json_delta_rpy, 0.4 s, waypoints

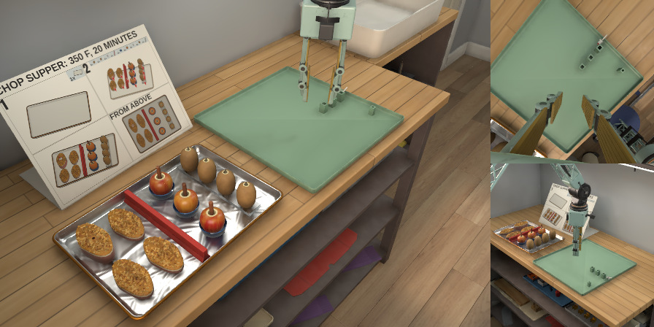R 781 -25 125, 0 2 -100, -82 -57 -1, 53. Camera 211 810 728, 54 -53 -65, -71 -71 -1

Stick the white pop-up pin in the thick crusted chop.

{"arm": {"position": {"x": 31.1, "y": -144.6, "z": -15.0}, "rotation": {"roll": -1.1, "pitch": -0.5, "yaw": -23.6}}}
